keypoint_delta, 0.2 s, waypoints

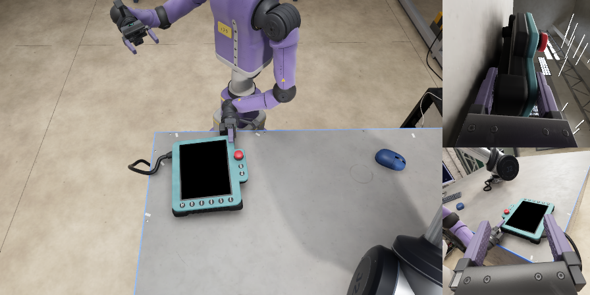R -238 619 840, 57 7 -82, -82 8 -56, 68. L 38 909 665, 1 1 -100, -7 -100 -1, 46. Camera 952, 0 81 58, 100 0 0

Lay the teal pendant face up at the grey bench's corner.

R499500501501500499501500499 L500499501499486499501516499
